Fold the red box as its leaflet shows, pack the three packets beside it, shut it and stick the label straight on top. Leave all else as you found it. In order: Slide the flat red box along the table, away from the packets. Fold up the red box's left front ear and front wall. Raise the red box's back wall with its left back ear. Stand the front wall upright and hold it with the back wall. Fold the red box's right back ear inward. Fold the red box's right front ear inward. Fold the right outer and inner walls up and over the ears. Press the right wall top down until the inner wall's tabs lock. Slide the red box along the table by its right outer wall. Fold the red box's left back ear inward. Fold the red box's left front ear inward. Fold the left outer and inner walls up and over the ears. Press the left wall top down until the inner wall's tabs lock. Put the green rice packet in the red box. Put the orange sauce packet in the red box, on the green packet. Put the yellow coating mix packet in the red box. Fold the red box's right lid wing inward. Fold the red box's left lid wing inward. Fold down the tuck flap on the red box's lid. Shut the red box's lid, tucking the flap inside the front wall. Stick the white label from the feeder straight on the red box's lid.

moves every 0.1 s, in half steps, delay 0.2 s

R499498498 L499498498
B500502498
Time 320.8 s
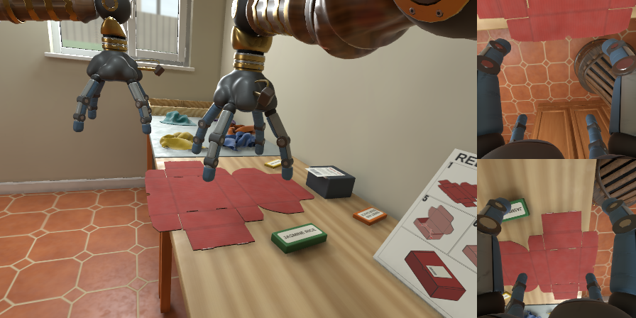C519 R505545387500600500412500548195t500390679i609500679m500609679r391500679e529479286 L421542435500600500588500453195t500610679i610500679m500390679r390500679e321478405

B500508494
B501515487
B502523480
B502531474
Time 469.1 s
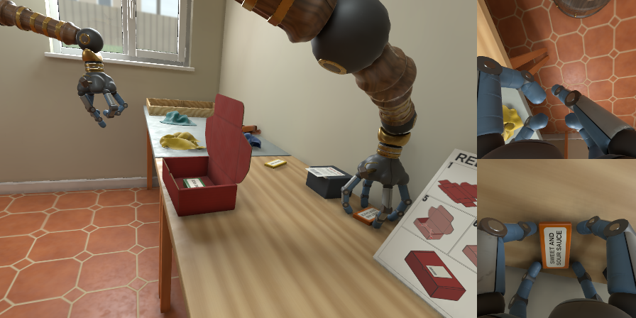C519 R609590430500600501515499599100t500440679i560500679m500560678r440500678e539483359 L380560498513599495440503420015t500500679i534500632m500466632r466500632e270465487

hold
Rt500504500i495500500m500496500r504500500
hold
Rt500504500r504500500
Rt500504500i495500500m500496500r504500500
Rt500504500i495500500m500496500r504500500
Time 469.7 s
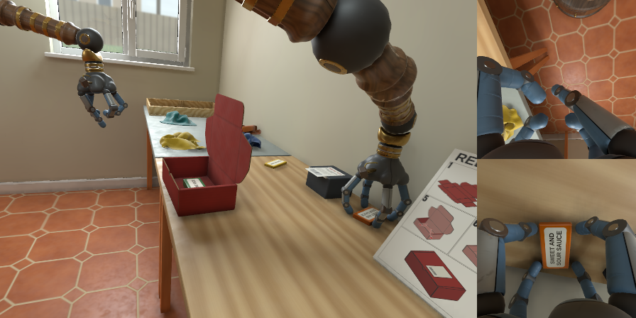C519 R609590430500600501515499599094t500443679i557500679m500557678r443500678e539483359 L380560498513599495440503420015t500500679i534500632m500466632r466500632e270465487

Rt500504500i495500500m500496500r504500500
Rt500504500i495500500m500496500r504500500
Rt500504500i495500500m500496500r504500500
Rt500499500i500501500m500496500r504500500
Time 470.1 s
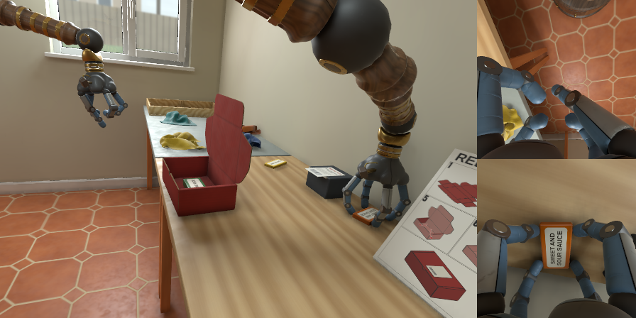C519 R609590430500600501515499599084t500448679i551500679m500552678r448500678e539483359 L380560498513599495440503420015t500500679i534500632m500466632r466500632e270465487

Rt500500501i499500500m500501500r499500500
Rt500504499i494499498m500496499r504500499
Rt500508498i488500497m500491498r510500498
Rt500510497i485500496m500487497r514500497
Ri487499496
Ri488497496m498490497r510502497
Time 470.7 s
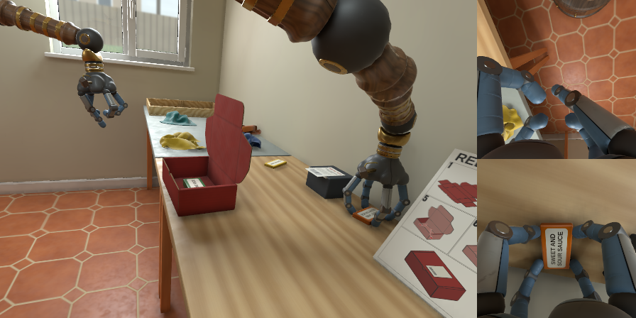C519 R609590430500600501515499599077t500451678i548502678m501548678r452498678e539483359 L380560498513599495440503420015t500500679i534500632m500466632r466500632e270465487

Rr509503497
R497488499i488496497m497491497r509504497
R499474496498498501500
R499450496
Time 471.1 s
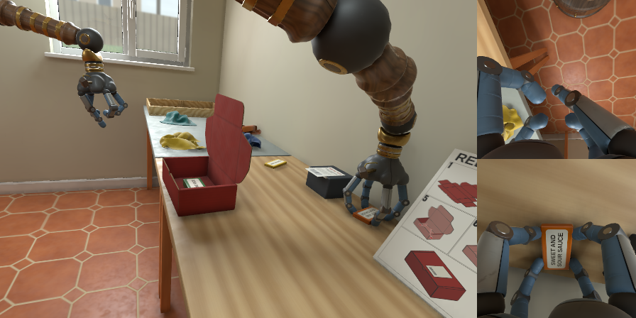C519 R609589430500600500515500599076t500452678i547502678m502547678r453498678e539483359 L380560498513599495440503420015t500500679i534500632m500466632r466500632e270465487

R497420497i488495496r509505497e515460480
R499402496e517448475
R497400497500500500500e515450480
R497424499e511462494
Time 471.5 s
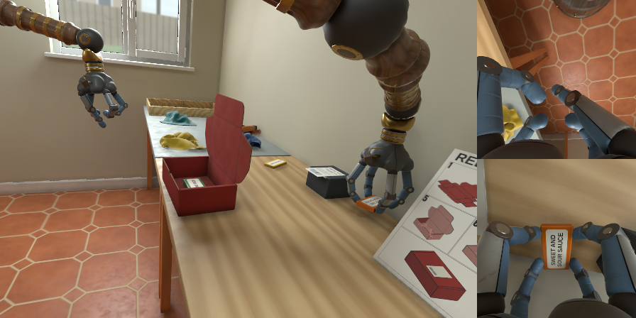C519 R609575429500600500515500599076t500452678i547502678m502547678r453498678e542475353 L380560498513599495440503420015t500500679i534500632m500466632r466500632e270465487

R498462501i489494496m496491497e504482507
hold
hold
Ri489493497m495491498r509506497
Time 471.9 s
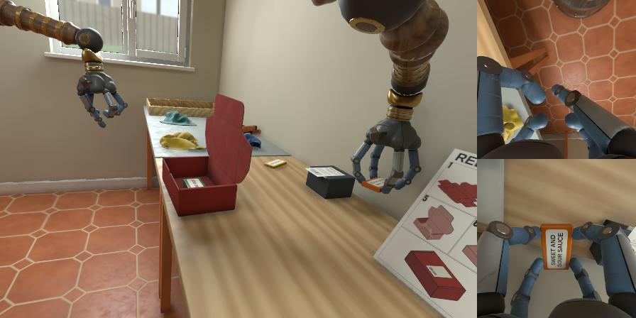C519 R609565429500600500515500599076t500452678i547502678m502547678r453498678e544469351 L380560498513599495440503420015t500500679i534500632m500466632r466500632e270465487

hold
hold
R497496497
R497496497
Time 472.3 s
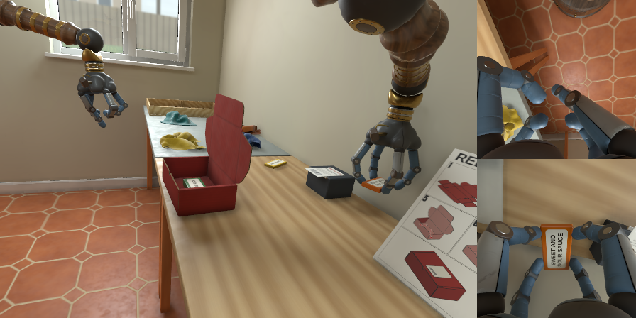C519 R609565429500600500515500599076t500452678i548501678m502547678r453499678e544469351 L380560498513599495440503420015t500500679i534500632m500466632r466500632e270465487

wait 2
R447492507500516500500i488492497m494491497r509507497 L477496545501490504500
R397488515500532500500 L454494591502480508500
R375484518502538499500e496502451 L443494609501476508500e497482503
R373484518502540499500e496500463 L444494611503476508500e504482507
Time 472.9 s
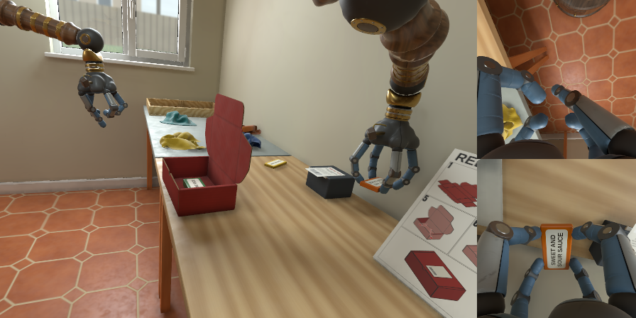C519 R602565430500600500523500597076t500452678i548501678m502547678r453499678e543470344 L377560505511599496444503417015t500500679i535500632m500466632r466500632e269464487

R374486520500540500500e496506476 L446492612503474509500e513484508
R376490520501540502500e496514487 L446494610503474509500e518488511
R376488520501540504500e496516493 L446494610503476510500e523490511
R379488517501536504500e496516499 L448492605505478509500e528492514
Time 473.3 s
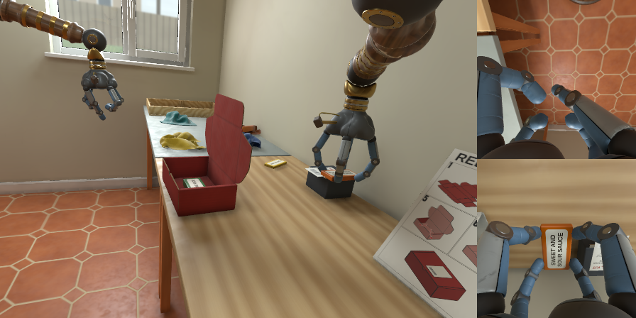C519 R574562435502600500551499586076t500452678i548501678m502547678r453499678e542471336 L365559530505600498461500408015t500500679i535500632m500466632r466500632e270460488

R419490510499524503500 L467494566504486505500e523496511
R470494504 L486498521
Ri488492496m493491497r509508497 L498498501503498501500
hold
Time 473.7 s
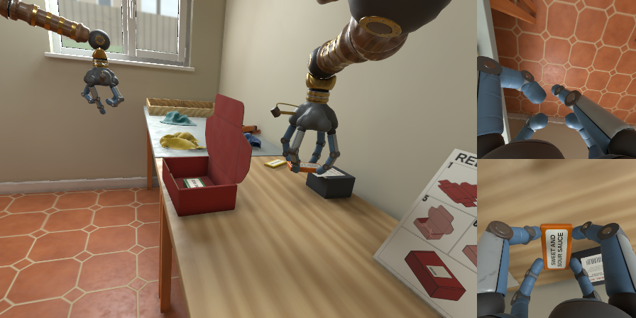C519 R555560438501600500569499572076t500452678i548501678m502547678r453499678e542472335 L356558548501600499473499404015t500500679i534500632m500466632r466500632e274459490

R497498499
hold
hold
hold
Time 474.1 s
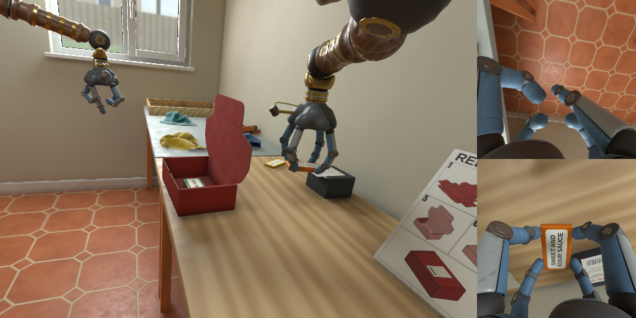C519 R555560438500600500569500572076t500452678i548501678m502547678r453499678e542473335 L356558548500600500474500404015t500500679i535500632m500466632r466500632e274459490

R498498501m492491497 L498500501
hold
L497500499
hold
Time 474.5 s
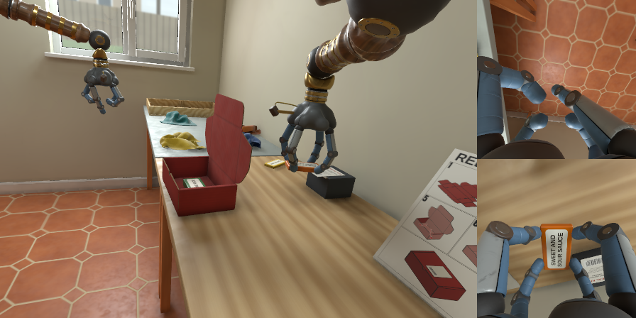C519 R555560438500600500569500573076t500452678i547501678m501547678r452499678e542473336 L356558548500600500474500404015t500500679i535500632m500466632r466500632e274459490

hold
Lt500504502i501500504m500499504r499500504
Lt500523508i509500522m500491522r490500522
Lt500563512i536500543m500464543r463500543
Lt500589503i564500542m500436542r436500542
Lt500586492i565500525m500435525r436500525
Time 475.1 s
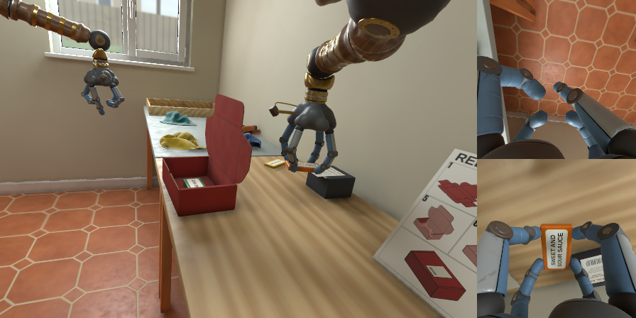C519 R555560438500600500569500573076t500452678i547501678m501547678r452499678e542473336 L356558548500600500474500404048t500524687i544500654m500456655r456500655e274459490

Li543500506
hold
Lt500508497i506500499m500495499r494500499
hold
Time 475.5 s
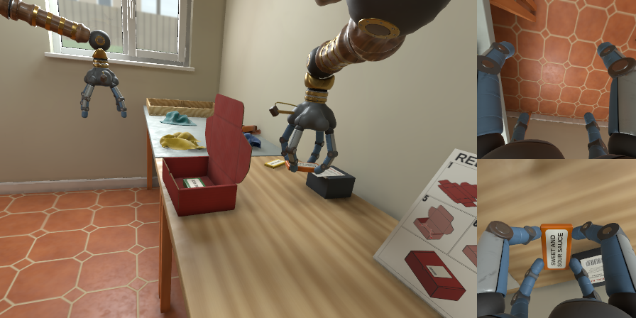C519 R555560438500600500569500573076t500452678i547501678m501547678r452499678e542473336 L356558548500600500474500404195t500609680i608500679m500392680r392500680e274459490

hold
B500501498
Lt500499500 B501504493
B503508485
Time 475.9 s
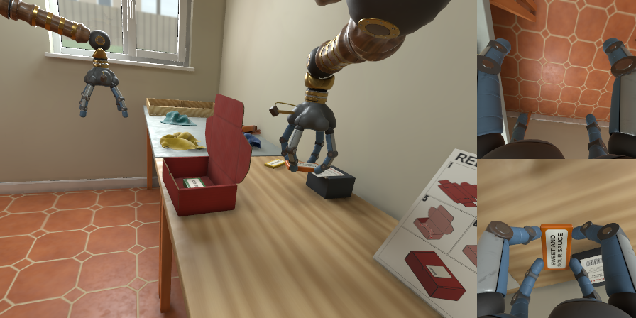C519 R555560438500600500569500572076t500452678i547501678m501547678r452499678e542473335 L357558548500600500474500404195t500611679i610500679m500391679r390500679e274459490

B506513476
B507518468
B509522460
B511526453
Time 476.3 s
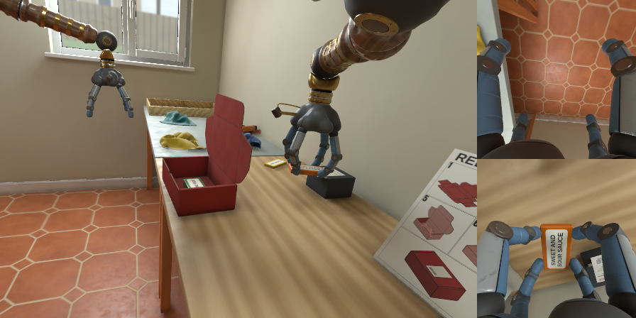C519 R556560429500600500574500567076t500452678i547501678m501547678r452499678e536473327 L366558552500600500467500406195t500610679i610500679m500391679r390500679e279459500

R497498497502500499500 B512530446
R497498499 B513533440
B515535435
B517537430
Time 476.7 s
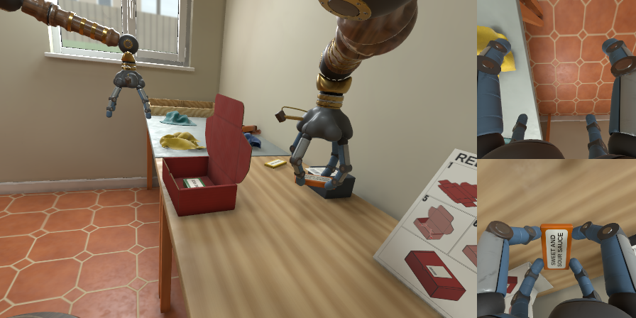C519 R555560407500600500584500554076t500452678i547501678m501547678r452499678e519473310 L388558560500600500452500412195t500610679i610500679m500391679r390500679e295459522

B518539426
B519541423
B519542421
B519543420
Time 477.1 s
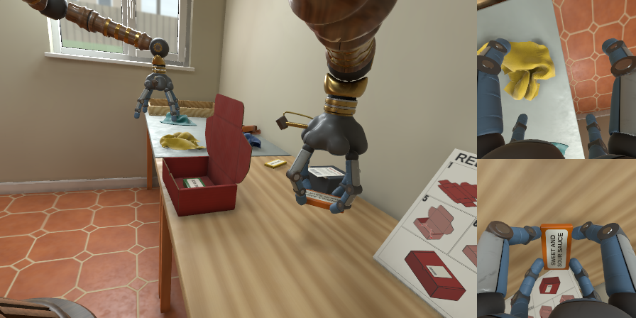C519 R550560377500600500594500534076t500452678i547501678m501547678r452499678e492473291 L421558564500600500433500425195t500610679i610500679m500391679r390500679e322459548

B519543420
B519543420
B519542422
B519541424
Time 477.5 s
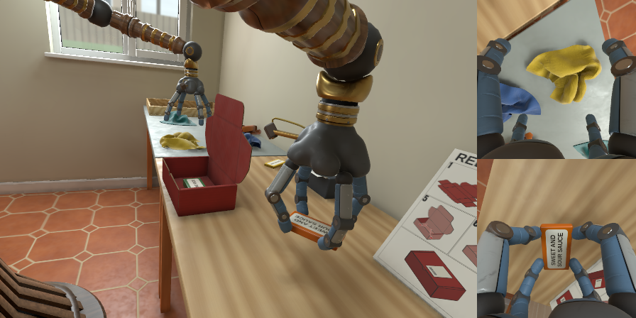C519 R536560347500600500599499510076t500452678i547501678m501547678r452499678e459473277 L457558560500600500417500444195t500610679i610500679m500391679r390500679e357459569

B518539428
B516536432
B514533437
B513531442
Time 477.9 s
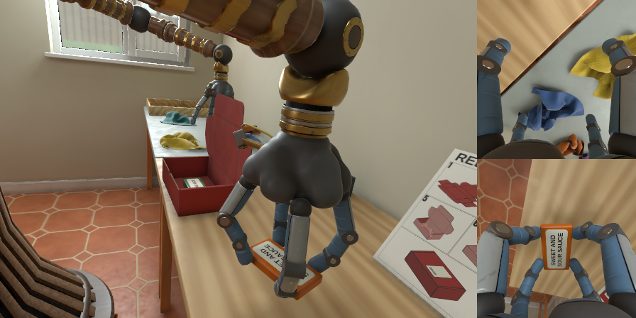C519 R517560324500600500599500488076t500452678i547501678m501547678r452499678e427473273 L488558549500600500407500464195t500610679i610500679m500391679r390500679e393459580

B512528449
B510524456
B508520463
B506515471
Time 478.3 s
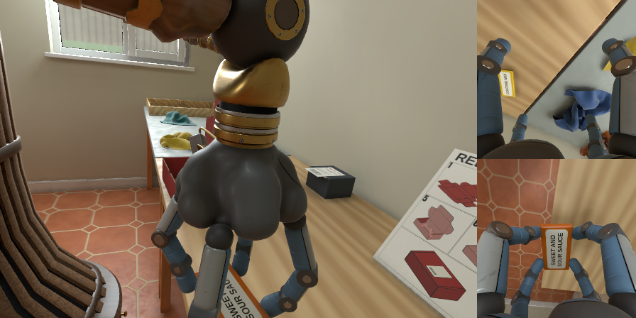C519 R499560309501600500596499470076t500452678i547501678m501547678r452499678e403473274 L510558535500600500402500481195t500610679i610500679m500391679r390500679e419459583

B504511480
B502506488
hold
hold
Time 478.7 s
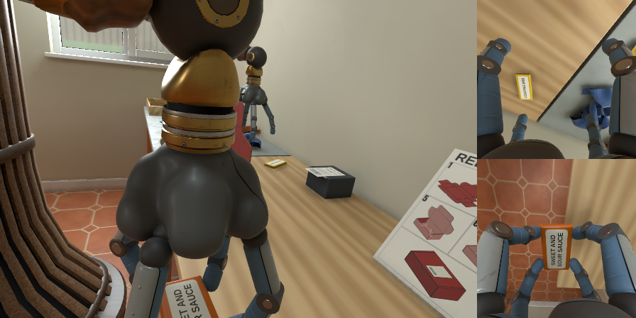C519 R493560304501600500594499465076t500452678i547501678m501547678r452499678e393473275 L516558530500600500401500486195t500610679i610500679m500391679r390500679e430459583

hold
hold
hold
R487496561 L512502503t500499500i499500500r501500500
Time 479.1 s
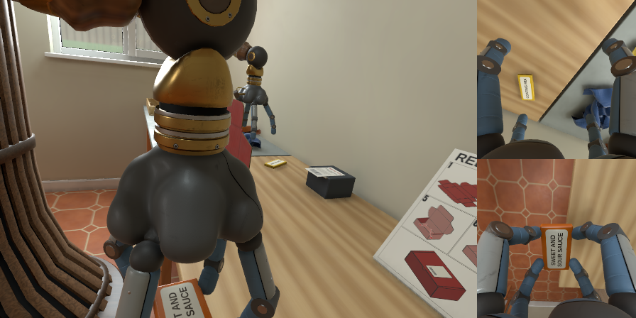C519 R493560304500600500594500465076t500452678i547501678m501547678r452499678e393473275 L516558529500600500401500486195t500610679i610500679m500391679r390500679e430459582

R476498618e523514510 L526504502t500493500i493500500m500506500r507500500
R472500640e533518515 L532506503500502500500t500488500i488500500m500511500r512500500
R472498638500500502500e542522520 L534508503i489500499m500511499
R472498636501500506500e558524527 L532508501t500492499i489500499m500510499r510500499
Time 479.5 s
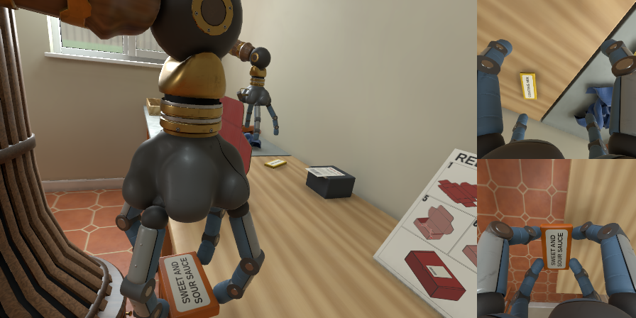C519 R489560324501600500594499465076t500452678i547501678m501547678r452499678e397475277 L521559530499600500401499487187t500603679i603500679m500397680r397500680e433460579

R472500634505500512500e573524534 L530506501t500494499i489500499m500510499r510500499
R472500636504500518500e587524544 L532504501500502498500t500495500i487500500m500512500r510500500
R474498636502500520500e598522555 L532504501t500494500i487500500m500512500r511500500
R474498636500500520500e601524565 L532504503t500493500i486500500m500513500r512500500
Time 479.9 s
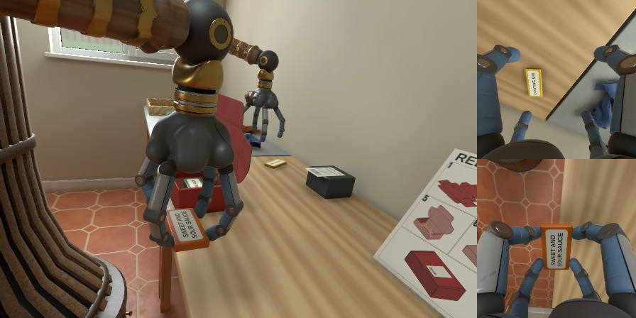C519 R483561358491600501593509465076t500452678i547501678m501547678r452499678e411480284 L530561530499600500401499488161t500593679i587500678m500412679r411500679e438462574

R474500636498500518500e598526573 L532506503t500492500i487500500m500512500r511500500
R474500636495500512500e597522581 L530506501500502498500t500491500i487500500m500512500r512500500
R472500636493498507500e593522588 L530506501t500491500i487500500m500512500r512500500
R470498636494498503500e586522594 L530506501t500491500i488500500m500512500r512500500
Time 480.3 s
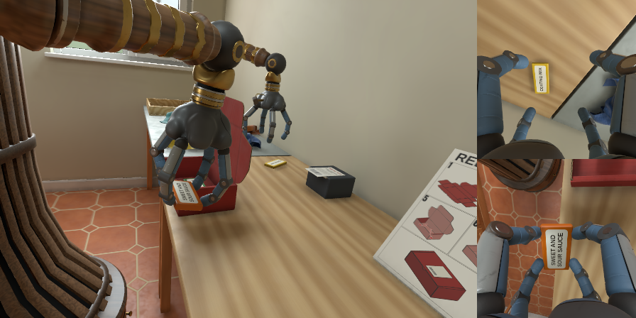C519 R478561384480598499592518464076t500452678i547501678m501547678r452499678e432485299 L537562530500600500401500489140t500585679i573500678m500425679r423500679e443463568

R472498636494500499500e580520599 L530504501t500491500i488500500m500512500r512500500
R470500634494500495500e573520605 L530504501500502498500t500490500i495500500m500512500r512500500
R470500634497500490500e565518606 L532504499t500489500i496500500m500505500r510500500
R470498634501500486500e555518605 L532504499t500488500i496500500m500505500r505500500
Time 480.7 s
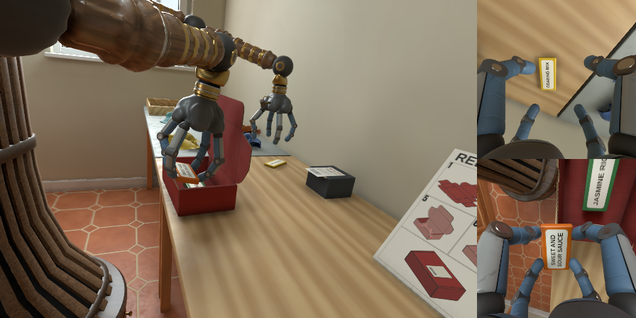C519 R472561414480598493592516464076t500452678i547501678m501547678r452499678e450489321 L544564530500600499401500490115t500573679i560500678m500439679r437500679e447465561

R471498624503498486500e544516598 L528504500t500488500r503500500
R482498575503498490500 L514502499t500498500i495500500m500506499r506500499
R494498524 L502498498t500490498i482500496m500518496r518500496
Lt500497500i500500501m501500500r501500500
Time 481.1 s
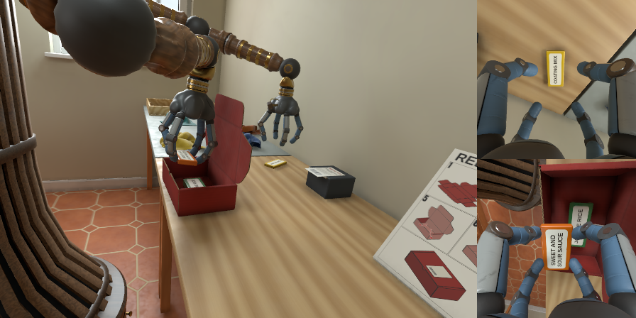C519 R467561440489599492593508464076t500452678i547501678m501547678r452499678e460492341 L551566530500600499400500490097t500561679i556500678m500445678r445500679e451467554

Lt500491498i492500498m500507498r507500498
L496498498500502500500t500501501i509500502m500491502r491500502
R498498498502500500500
R510512503505500494500 Lm500493502
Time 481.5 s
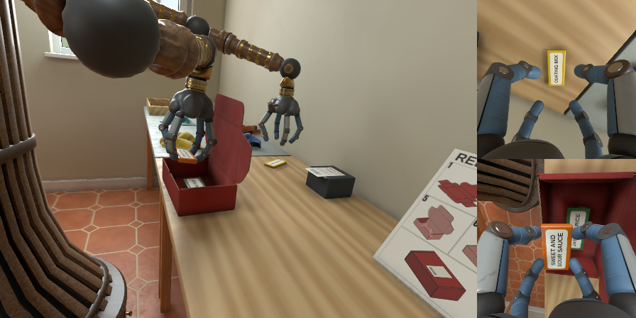C519 R467561439489599493593508464076t500452678i547501678m501547678r452499678e460492341 L550565530500600500400500491084t500554678i549500677m500451677r451500677e451467554

R531536511509502485500
R539554511512502483500
R527560508509500487500e484522495
R516560503e488520501
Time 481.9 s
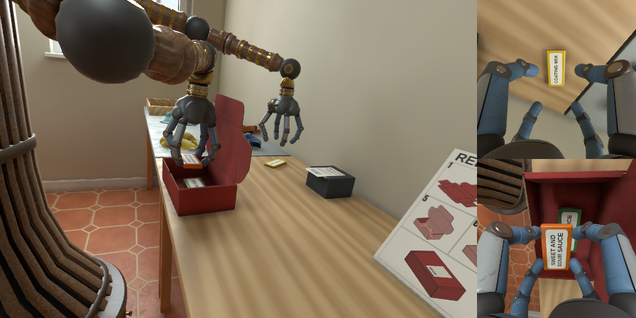C519 R474570442497600499593502464076t500452678i547501678m501547678r452499678e457496340 L550565530500600499400500491093t500557679i556500679m500444679r444500679e451467554

R508560503502500496500e489524507
R504550500e491520507
R500534500
R498518498
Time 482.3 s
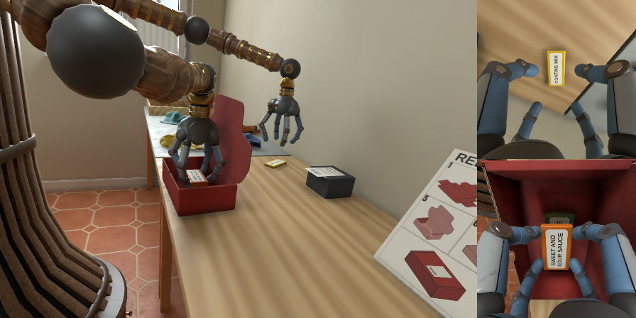C519 R476581442500600500593501464076t500452678i547501678m501547678r452499678e455500340 L550565530500600499400500491093t500557679i556500679m500444679r444500679e451467554

hold
hold
hold
hold
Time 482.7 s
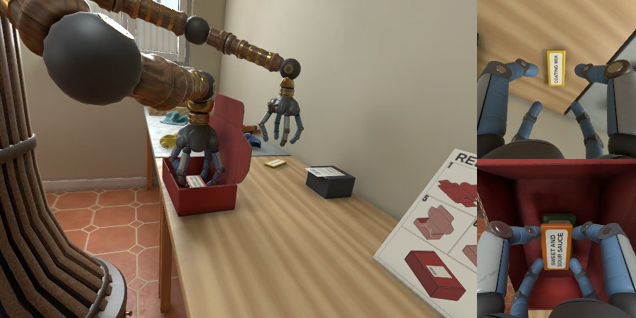C519 R476584442500600501593500464076t500452678i547501678m501547678r452499678e454502340 L550565530500600499400500491093t500557679i556500679m500444679r444500679e451467554

hold
R498498498
R498498496
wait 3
Rt500504499i493496498m496494498r506504498
Rt500501500i499499500m499499500r501501500
R498500498t500499500i501500500m500501500r499500500
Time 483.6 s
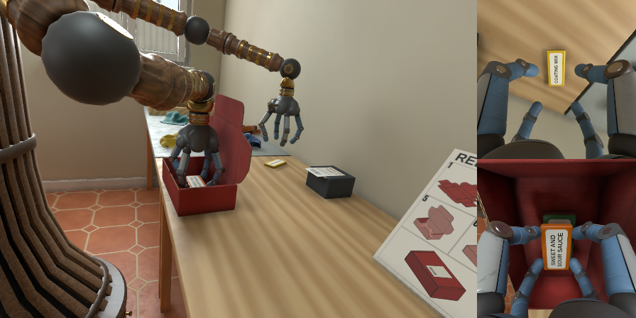C519 R476584442500600501593500464076t500451678i548502678m501547678r452499678e454502340 L550565530500600499400500491093t500557679i556500679m500444679r444500679e451467554

Rt500498500i501499500m500502500r498501500
Rt500498500i502499500m499502500r498501500
Rt500497500i502499500m499503500r497501500
R498498500t500496500i504499500m499504500r496501500
Rt500496500i504499500m499504500r496501500
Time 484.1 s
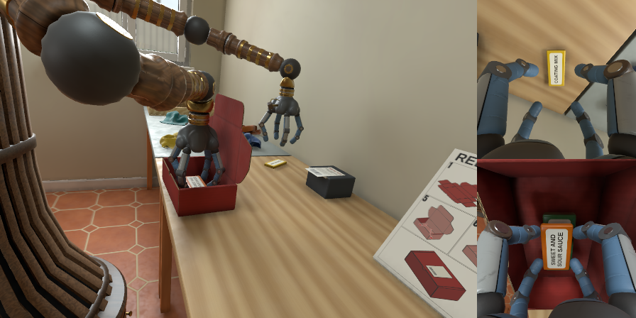C519 R476584442500600501593500464082t500449679i550502679m502550678r450498678e454502340 L550565530500600499400500491093t500557679i556500679m500444679r444500679e451467554

Rt500498500i504499500
hold
Rm499502501r499501501
Ri501499500r499501501
hold
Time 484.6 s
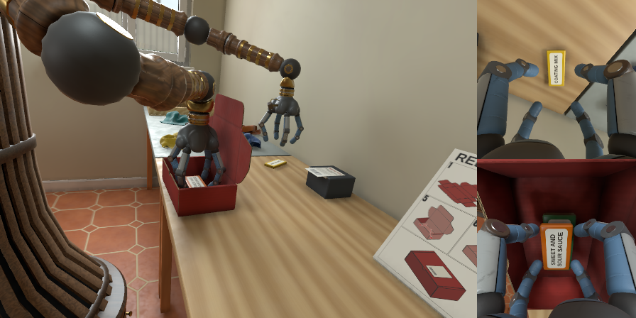C519 R476584442500600501593500464091t500445679i555500679m500555679r445500679e454502340 L550565530500600499400500491093t500557679i556500679m500444679r444500679e451467554

hold
R496466498t500499500 L498530498
R494434497 L500562498502498500500
R492430495e516470495 L498574496
R486440495 L498568496
R473448490 L496560500
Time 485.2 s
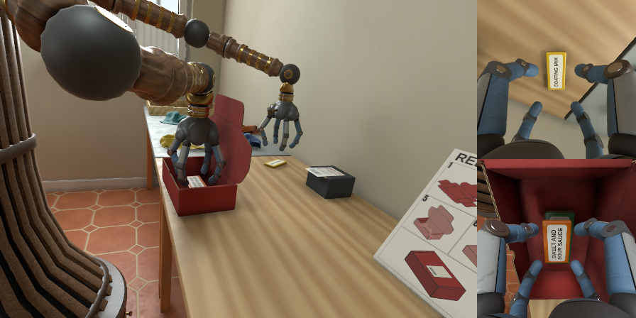C519 R475575442500600501593500464091t500444679i555500679m500555679r445500679e456498338 L551574530500600500400500490093t500557679i556500679m500444679r444500679e453473548

R461454483500498500500 L496552498
R464462471500494500500 L496538500
R475472466502490500500 L496522498
R486484477502492502500e494486475 L496510500
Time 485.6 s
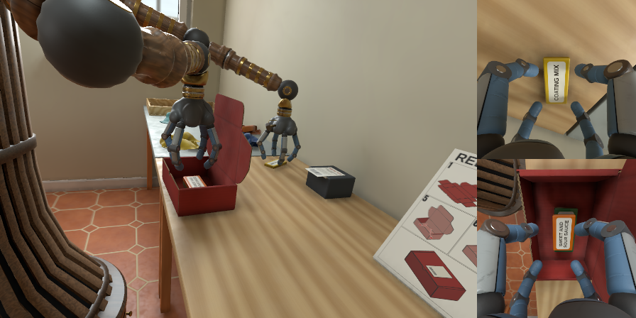C519 R469564439501600501594500465092t500444679i555500679m500555679r445500679e455495333 L551588530499600500400499490093t500557679i556500679m500444679r444500679e453481541

hold
hold
hold
hold
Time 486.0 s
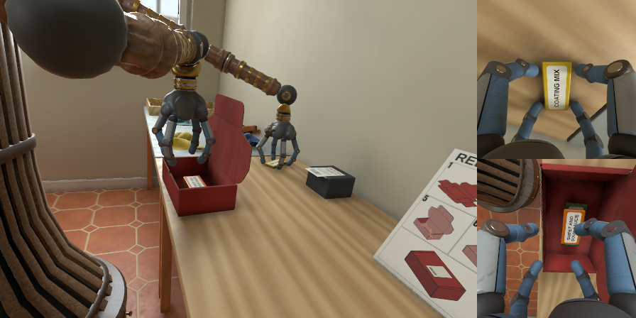C519 R467561435500600502595501469092t500444679i555500679m500555679r445500679e454493330 L551590530500600500400500490093t500557679i556500679m500444679r444500679e453482540

Lm500499500
R501498484502492498500 Lt500495500i495500500m500505500r505500500
R504496456506480499500
R508494426510468499500 Lt500495500r505500500
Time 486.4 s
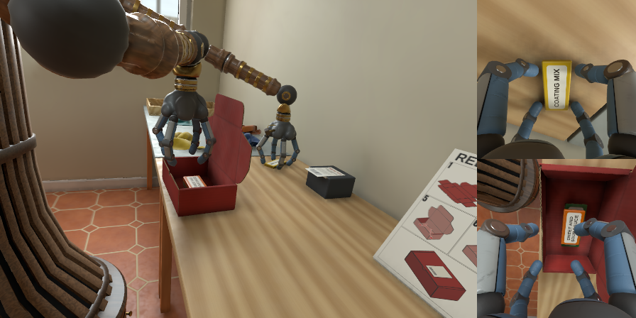C519 R467561434500600503596501472092t500444679i555500679m500555679r445500679e453492328 L551590530500600500400500490092t500556679i556500679m500444679r444500679e453482540

R513494401512454499500e439460392 Lt500495500i495500500m500505500r505500500
R514494389514446497500e426450385 L494490497t500495500i495500500m500505500r505500500
R514494387516446497500e417452392 L494476497t500495500i495500500m500505500r505500500e506486499
R516494389516448499500e418456409 L496454498t500495500i495500500m500505500r505500500e505474512
